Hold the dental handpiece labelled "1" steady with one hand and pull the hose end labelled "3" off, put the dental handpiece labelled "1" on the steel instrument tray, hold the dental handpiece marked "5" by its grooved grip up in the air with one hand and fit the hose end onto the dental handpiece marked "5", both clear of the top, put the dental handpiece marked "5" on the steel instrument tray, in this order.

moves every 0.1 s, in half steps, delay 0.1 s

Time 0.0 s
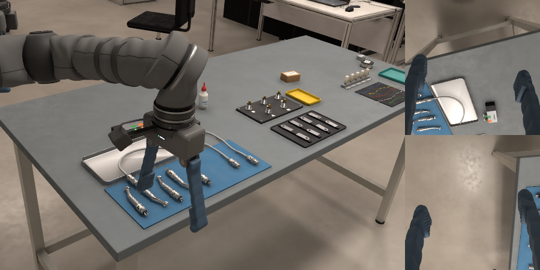C530 R496619394500600500428500570124e432573443 L391606486500600500471500596124e325535538

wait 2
R501500494496498500500
R499498488492496501500
R499496478486494502500
R500494468479490504500e500522496
R499490458471488507500e501532494
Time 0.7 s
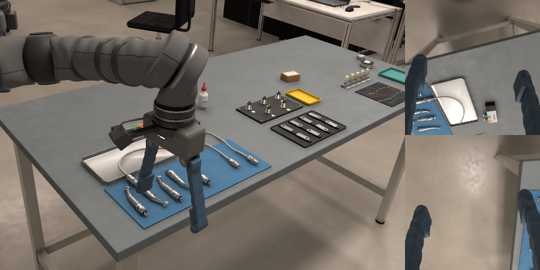C530 R496619392500600496427502568124e432574444 L391606486500600500471500596124e325535538

R500486450465484508500e501540492
R499480441456480511500e499544492
R499472437450478512500e499550492
R501462434444474516500e497556490
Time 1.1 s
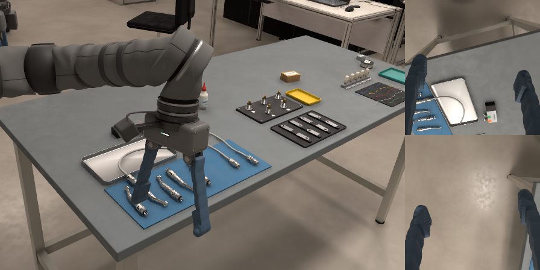C530 R496617384496597477421511560124e432580442 L391606486500600500471500596124e325535538

R503452436437472519500e495564487
R505440440431470524500e494570485
R506428448424470528500e490576481
R510414463418468533500e486582478
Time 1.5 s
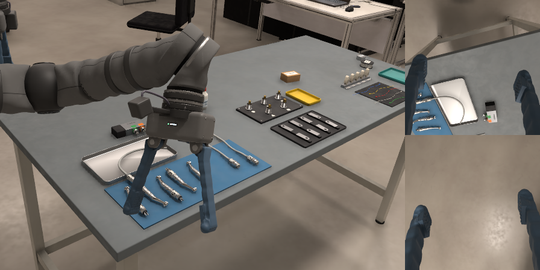C530 R496609373493583444411520541124e431590440 L391606486500600500471500596124e325535538

R514404483411468536500e483588474
R517398510405468542500e479592469
R522396541398470547500e474596465
R524400575392472550500e470598460
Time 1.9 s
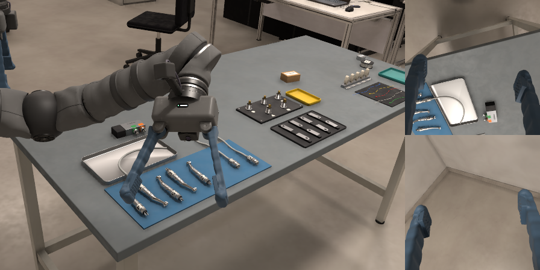C530 R498594369494544410402514514124e429604436 L391606486500600500471500596124e325535538

R525410614385474551500e465600456
R523432656379478553500e457602449
R516462697373482552500e452602442
R505504736367484551500e447602436
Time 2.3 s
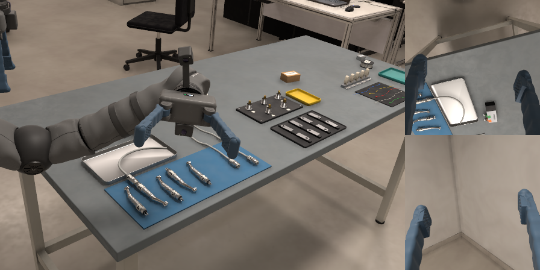C530 R502578385506480402401486497124e423620430 L391606486500600500471500596124e325535538

R484550766362490547500e442598427
R453584776355502536500e447588416
R421580751356522510500e472562408
R404548692372540479500e508528410
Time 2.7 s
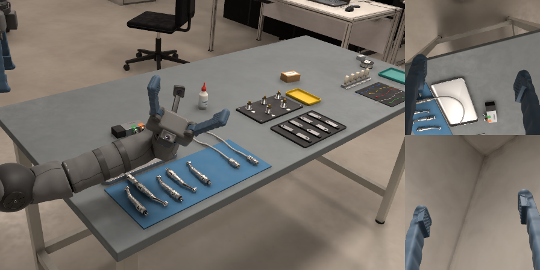C530 R501582428526421444409461513124e414636419 L391606486500600500471500596124e325535538

R401512632395552450500e540496416
R405496588413554432500e559474422
R412504565427552419500e567460425
R414524547437548412500e567452427
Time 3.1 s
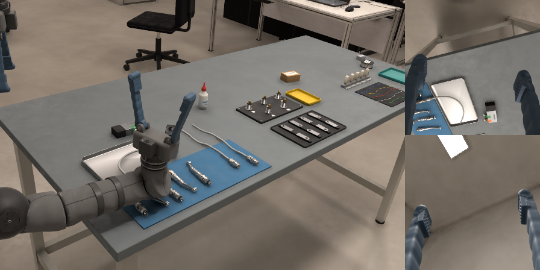C530 R485587455502400502415500552124e417639405 L391606486500600500471500596124e325535538

R410538528452540408500e564446431
R411546508468530410500e557446438
R412546492484518414500e552446448
R413542488493506419500e549444459
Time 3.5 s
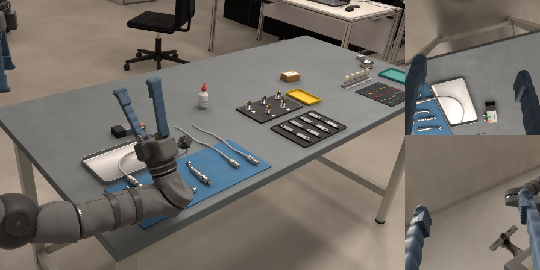C530 R470592462459416537444555563124e427631393 L391606486500600500471500596124e325535538

R407546504493496419500e549438473
R399562539484488414500e551428490
R397586575471484404500e551420510
R407610590464484395500e550416524
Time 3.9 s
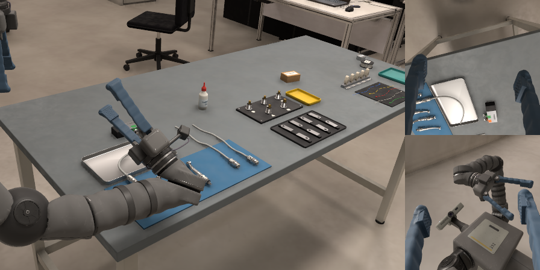C530 R454601463427446542477577559124e435622388 L391606486500600500471500596124e325535538

R434630583460484391500e547414529
R469642563462484389500e541412527
R508644537466484388500e538412522
R543636513470484390500e532414516
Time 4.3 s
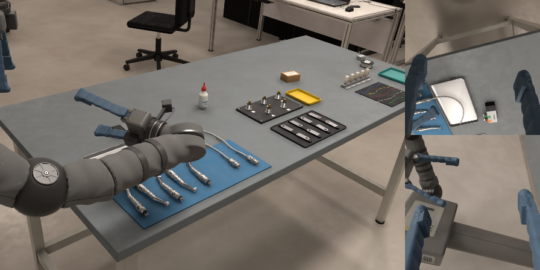C530 R441622477408507539524588540124e442609392 L391606486500600500471500596124e325535538

R573622494474482392500e527418509
R599604479477480397500e524422505
R618582469481478403500e520426502
R631562463482476409500e516428500
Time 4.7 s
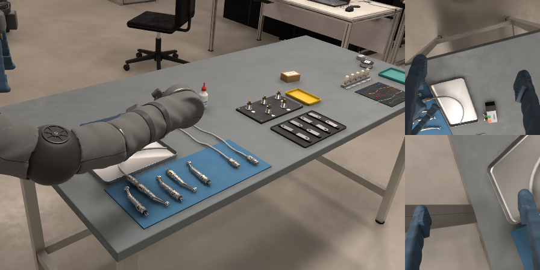C530 R450644478428565524569564533124e447595395 L391606486500600500471500596124e325535538

R640540457481476415500e514432498
R640522455483474420500e511436493
R632504455486474428500e510440487
R611490458489470438500e508444479
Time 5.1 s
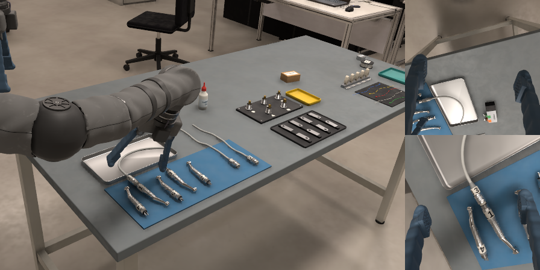C530 R473653471467594508588527540124e450583395 L391606486500600500471500596124e325535538

R577484460493468453500e506452468
R536486468497468470500e505462460
R501492476502472484500e503472458
R478496481505476494500e501480460
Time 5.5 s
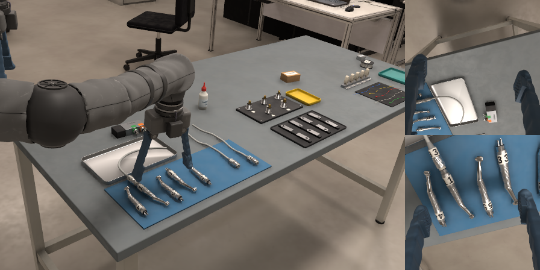C530 R488651464497600501584502555124e451575391 L391606486500600500471500596124e325535538

R468498484504480500500e500486464
R467498488504484504500e499490470
R471500491504488504500e499494478
R477502493504490504500e500494482
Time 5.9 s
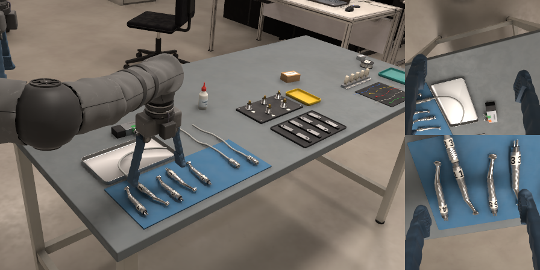C530 R484651461499600503576499565124e451572384 L391606486500600500471500596124e325535538

R483502494
R489500495
R494500497500498502500
hold
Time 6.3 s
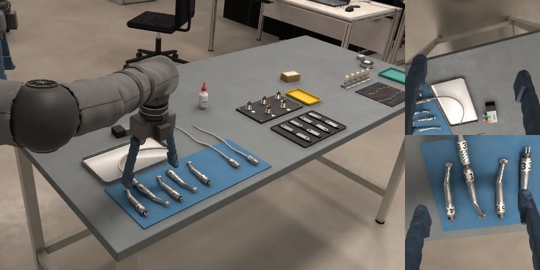C530 R481651460497600504573499568124e451571381 L391606486500600500471500596124e325535538

hold
hold
R498524502500500500460
R496544504500500500460
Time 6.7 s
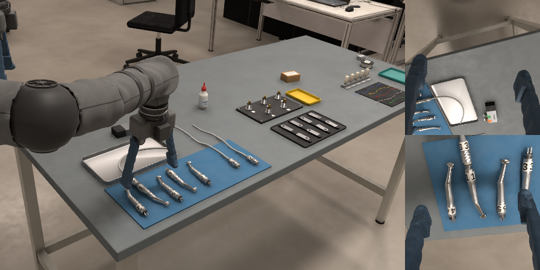C530 R480651460496600504573500569124e451571381 L391606486500600500471500596124e325535538

R496544504500500500460
R498524502500500500460
R500506500500500500460
R502500500500500500460
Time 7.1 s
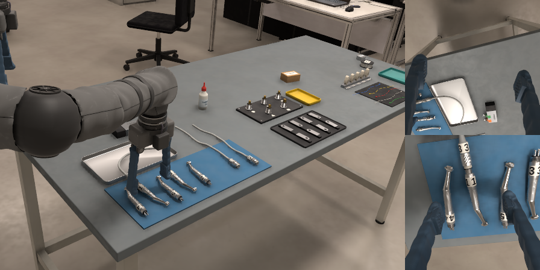C530 R480657460496600504573500569084e451574382 L391606486500600500471500596124e325535538

R500500500500500500460
R500500500500500500460
R500500500500500500480
hold
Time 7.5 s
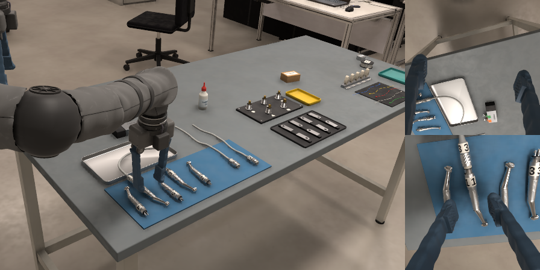C530 R480657460496600504572500569044e451574382 L391606486500600500471500596124e325535538

hold
hold
hold
R502520500500498500500
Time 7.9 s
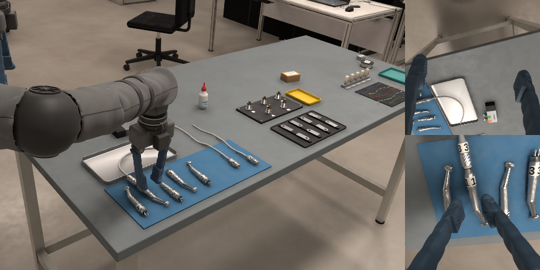C530 R480657460496600504573500569025e451574382 L391606486500600500471500596124e325535538

R504538500500496498500
R502548500
R500544500500496498500
R500534502
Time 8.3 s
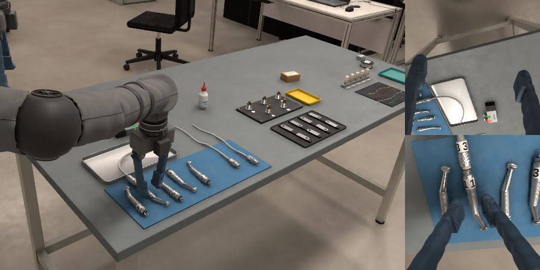C530 R480662460496600504571500570025e451576383 L391606486500600500471500596124e325535538

R500528502
hold
R500508500
hold
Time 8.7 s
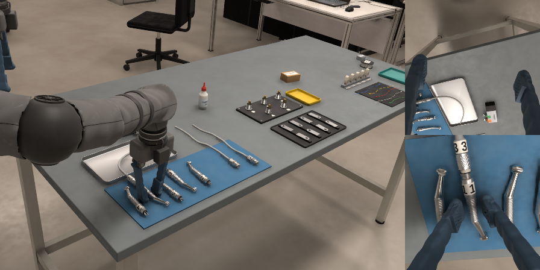C530 R480667461497600504571500571025e451578384 L391606486500600500471500596124e325535538

hold
R500504500500500500475 L500500500500500500460
L500500500500500500460
L500500500500500500460
hold
L500500500500500500460
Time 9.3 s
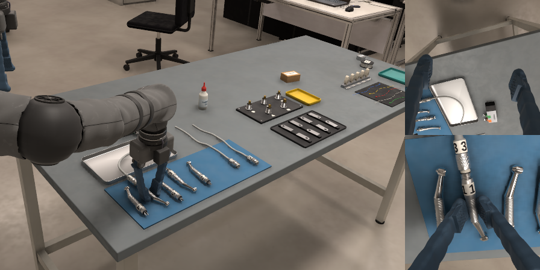C530 R480667461497600504571500571012e451578384 L391606486500600500471500596098e325535538

L500500500500500500460
L500500500500500500460
L500500500500500500460
L500500500500500500460
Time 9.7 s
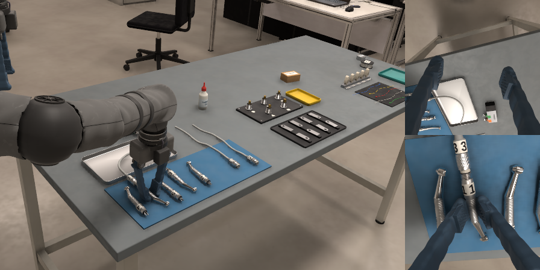C530 R480667461497600504571500571012e451579384 L391606486500600500471500596073e325535538

L500500500500500500474
hold
hold
hold
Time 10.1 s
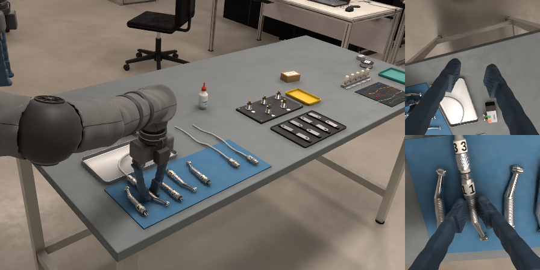C530 R480667461497600504571500571012e451579384 L391606486500600500471500596035e325535538

hold
R500492500 L508500499504504498500
R498478500 L518500498512508497500
R498456502 L529500495523516495500
R496438504 L535500496529520491500
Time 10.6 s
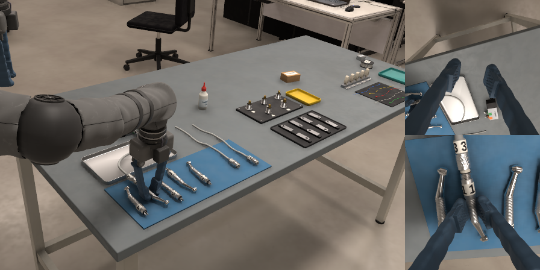C530 R480665461497600504571500571012e451578384 L393606486501600504474497597035e326534537

R491420509498498502500 L538502498533524490500
R482410514494498503500 L538502502537526490500
R473402521487496505500 L538504506537528490500
R463402528485494504500 L535504508540528488500
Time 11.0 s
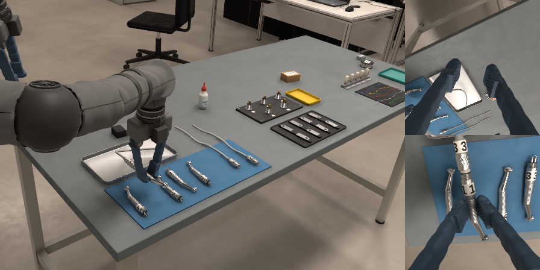C530 R478652462496600502570501571012e451572384 L399606486508597523487478597035e332528528

R454406535481492504500 L533506514538528488500
R445412540479492506500 L531508514538528488500
R438420547479492506500 L530510518537526490500
R431428555479492506500 L528510517540526488500
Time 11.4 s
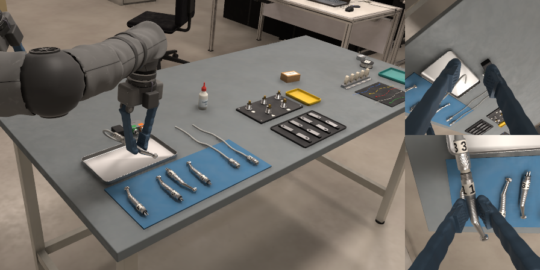C530 R470636468494599492567510574012e451563392 L404608488519589541501458591035e336523519

R425438558479492506500 L526510517540526488500
R421446561479492506500 L526508519538528488500
R418454563479492506500 L526510521537528490500
R418460565479492506500 L526510523537528490500e517494460
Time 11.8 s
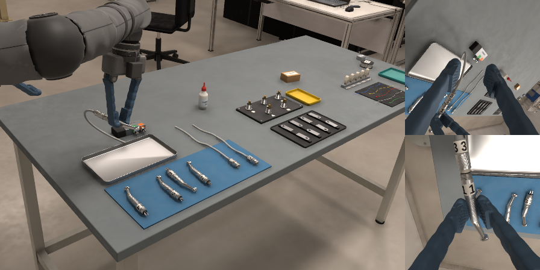C530 R458625478491597479563522575012e448555408 L409609491533576556511438578035e339519510

R416468565481492506500 L526514523537528490500e519498460
R420472565483494504500 L527514525537526490500e521500460
R425476560486494502500 L525514525535524490500
R434478553490496503500 L524514523531522491500
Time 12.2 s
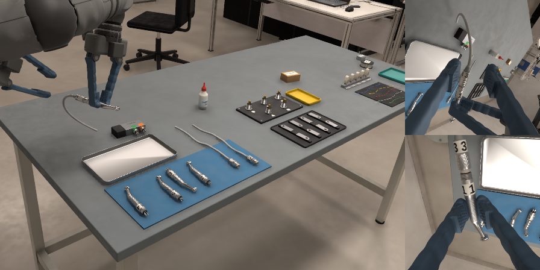C530 R444620489490594468559532575012e440550426 L414612496546560565518422560035e342519503

R449484541 L518512518523518493500
R471490525498498502500 L511506511
hold
hold
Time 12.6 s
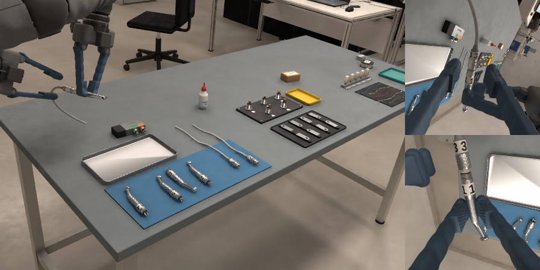C530 R436617496489593464557535574012e434548436 L417613498554550567520414548035e345519498

hold
hold
hold
hold
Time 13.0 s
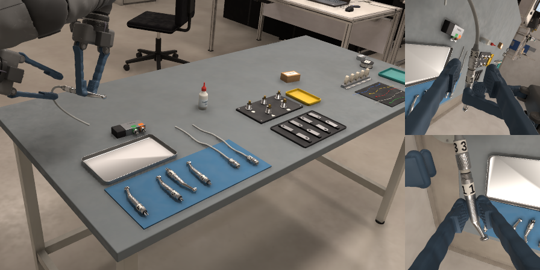C530 R436617496489593464557535574012e434548436 L417613498555550567520414548035e345519498

hold
hold
L512510515
L523520529
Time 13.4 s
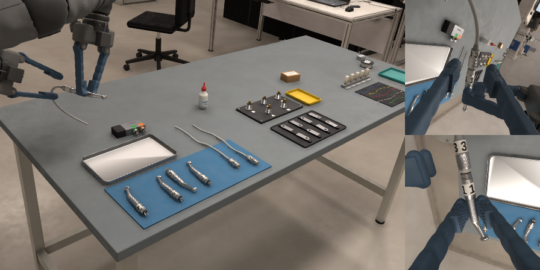C530 R436617496489593464557535574012e434548436 L417613498555550567520414548035e345519498

L530526536
L526524533502500500500
L521518527
L516514520
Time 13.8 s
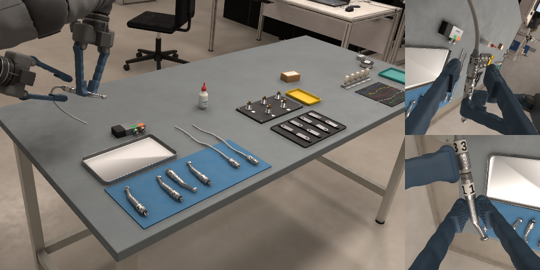C530 R436617496489593464557535574012e434548436 L421617504554549568520414547035e346523500

L511510513
hold
hold
hold
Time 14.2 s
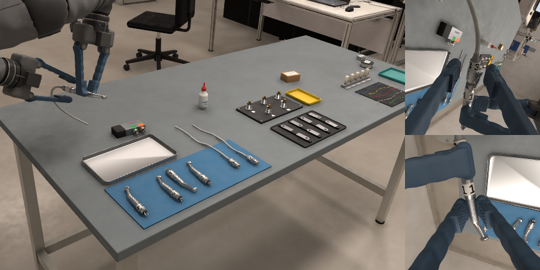C530 R436617496489593464557535574012e434548436 L423619506554549568520414547035e347525501

hold
L500500500500500500466
hold
hold
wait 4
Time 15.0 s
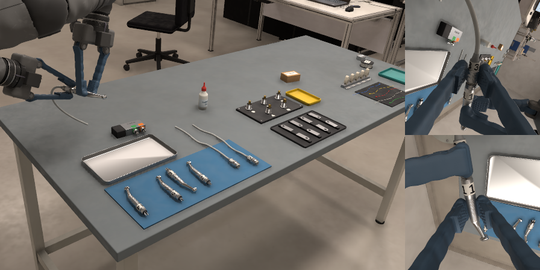C530 R436617496489593464557535574012e434548436 L423619506554549568520414547015e347525501

hold
L498500500
L494500503500498500500
L489500505
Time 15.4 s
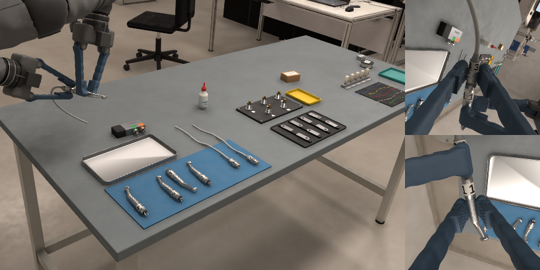C530 R436617496489593464557535574012e434548436 L423619506554549568520414547015e347525501

L487500507500498502500
L485502510e495500511
L480502514e494500513
L476504517
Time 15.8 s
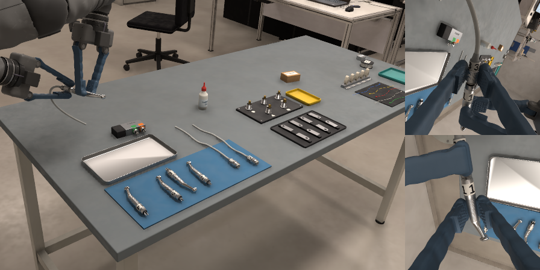C530 R435617496489593464556535575012e434548436 L422619507554550568520414547015e347524501

L474504517500500498500
L476504515
hold
hold
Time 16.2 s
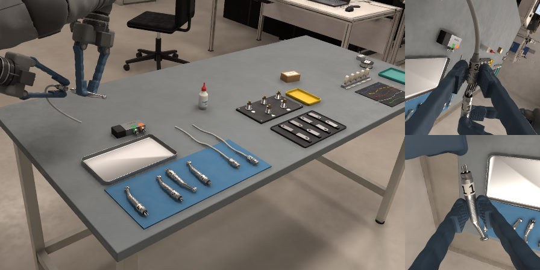C530 R436617496489593464557535574012e434548436 L418620510554549568519414547015e345523504

L498500502500500500500
hold
hold
hold
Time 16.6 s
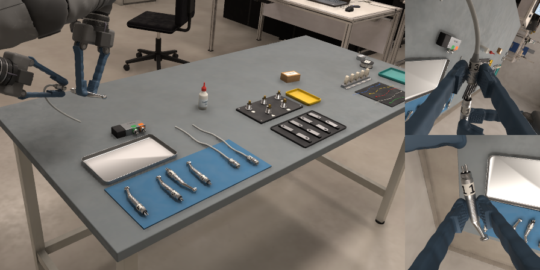C530 R436617496489593464557535574012e434548436 L417620510554549568519414547015e345523504

R521510488502496500500 L498502502494500499500
R543524479506488501500 L494502503486498498500
R555542474512480503500 L489504505478496498500
R555558480516472504500 L488504503472494497500
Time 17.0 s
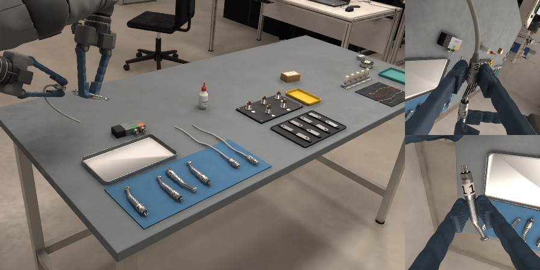C530 R438619494490593465555534576012e435549434 L416620511554551567519415550015e344523506

R548568489520466504500 L486506496464494496500
R541574495522462504500 L489506491460494494500
R534576500524460505500 L494504485458492493500
R530576501524460505500 L498504482457492493500
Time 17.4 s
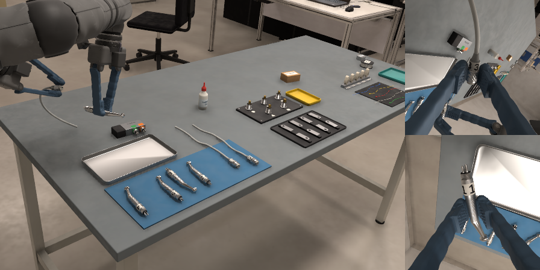C530 R447629492493596473539527588012e441555427 L414621510553562558515426565015e338524517

R526578503526458505500 L502502480456492495500e459534574
R524578503526460505500 L504502480456492495500
R520578502523462507500 L506502481456492495500
R518578502522464504500 L506502481457492493500
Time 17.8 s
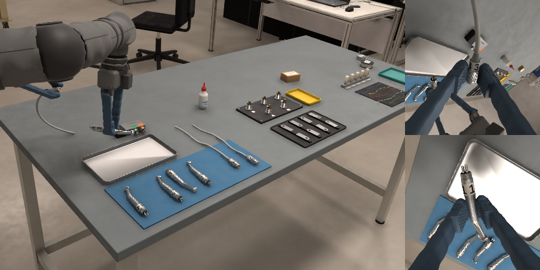C530 R452643492495599486515515598012e445563420 L414621507553573544508444583015e331529529

R514578502520468504500 L506502481457492493500
R512576501518472504500 L506500481457492493500
R508568501512480503500 L506500481456492495500
R506560501 L506500481458494495500
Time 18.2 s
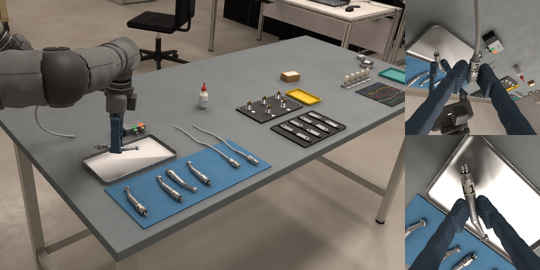C530 R454656492494600496495504600012e447572414 L415622504554580527502467594015e325536539

R504548500 L506500481462494494500
R502536500 L506500483468494494500
R502522498 L506500487478496496500
hold
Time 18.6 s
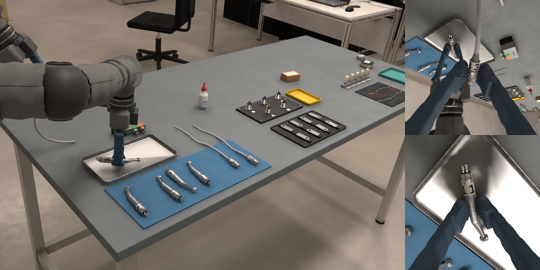C530 R455665492493600498490501600012e447577414 L416622500555583511498489599015e320544546

R500502500
hold
hold
R500500500500500500513
hold
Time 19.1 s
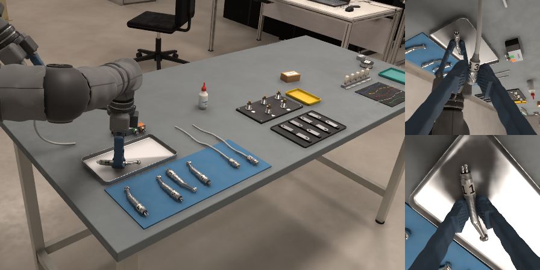C530 R455667492494600498491501600012e447578414 L417622499556582507497494600015e319546547

hold
hold
hold
hold
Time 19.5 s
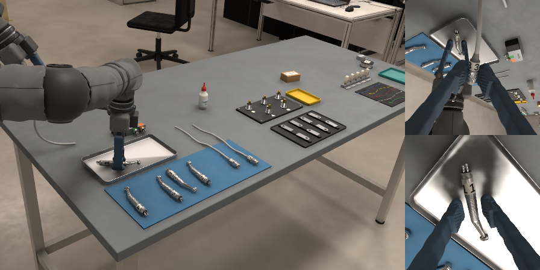C530 R455667492494600498491501600025e447578414 L417622499556582507497494600015e319546547

R502490498e501502494
R504472496
R513454491500504500500
R524442485500514498500
R537444476500524498500
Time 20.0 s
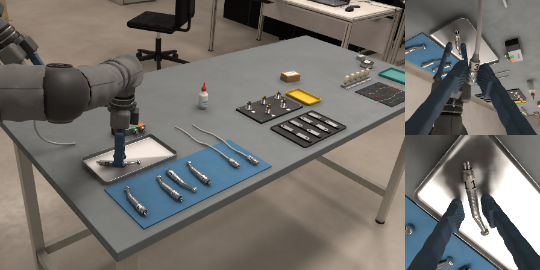C530 R456663492494600499491501600025e447576413 L417622499556582507497494600015e319546547

R546454467498534496500
R552464464498540496500
R553476462496544496500
R555482462498544496500
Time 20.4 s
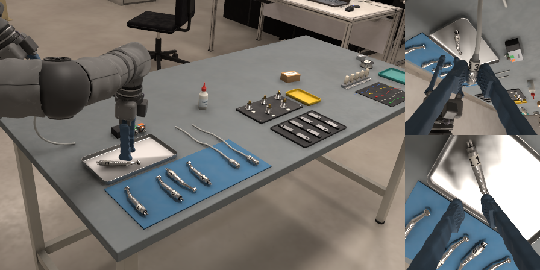C530 R463654487496600499508501600025e449572407 L417622499556582507497494600015e319546547

R553488462498544496500
R552492464498544496500
R552496464498544496500
R552500464497544494500
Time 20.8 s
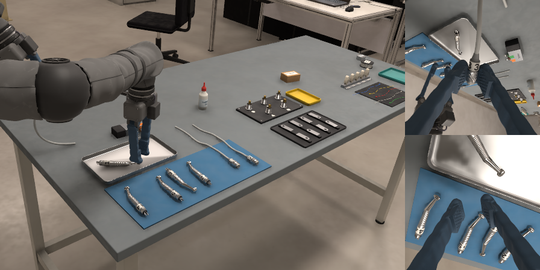C530 R472652480498600499534501594025e450571402 L417622499556582507497494600015e319546547

R555502462497544494500
R555506460499544494500
R557510460498544496500
R555518462498540496500
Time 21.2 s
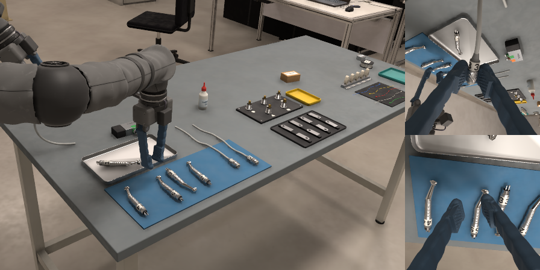C530 R482652474501600498558501582025e450571399 L417622499556582507497494600015e319546547

R548528467498534496500
R535528474498526496500
R520520484
hold
